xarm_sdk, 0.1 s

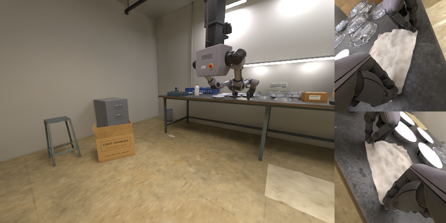R 636 -80 816, -5 -5 -100, 73 68 -7, 0, tips 14 46 125, 21 52 126, 5 46 124, -11 40 64, -27 37 58. L 645 107 817, -5 5 -100, -69 72 7, 0, tips 14 -43 125, 21 -51 126, 5 -46 124, -11 -40 63, -27 -38 57. Base. Camera -1119 -854 1037, 55 81 -21, 83 -56 -2
right.set_servo_cartesian([635.7, -79.7, 815.8, -175.8, 0.2, 133.2])
right.set_gripper_position(0)
right.move_thumb(13.8, 46.3, 124.7)
right.move_index(20.9, 52.5, 125.9)
right.move_middle(5.0, 45.6, 124.4)
right.move_ring(-11.3, 40.1, 64.4)
right.move_little(-27.0, 37.4, 58.0)
left.set_servo_cartesian([644.6, 107.5, 816.7, 175.8, 0.1, -136.0])
left.set_gripper_position(0)
left.move_thumb(14.4, -42.7, 124.6)
left.move_index(20.7, -50.9, 125.8)
left.move_middle(5.0, -46.1, 124.5)
left.move_ring(-11.4, -40.1, 62.7)
left.move_little(-27.1, -37.5, 56.9)
base.move(0.0, 0.0, 0.0)

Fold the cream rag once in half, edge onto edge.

right.set_servo_cartesian([636.1, -79.5, 816.6, -175.9, 0.2, 133.2])
right.move_thumb(21.1, 86.1, 101.4)
right.move_index(18.8, 30.4, 114.8)
right.move_middle(5.0, 29.4, 112.5)
right.move_ring(-11.3, 40.1, 61.5)
right.move_little(-27.0, 37.4, 55.6)
left.set_servo_cartesian([644.0, 107.9, 817.6, 175.8, 0.1, -136.0])
left.move_thumb(21.1, -82.2, 101.5)
left.move_index(18.7, -26.9, 113.8)
left.move_middle(5.0, -30.0, 113.5)
left.move_ring(-11.4, -40.0, 60.4)
left.move_little(-27.1, -37.5, 55.0)
base.move(0.1, -0.1, 0.0)
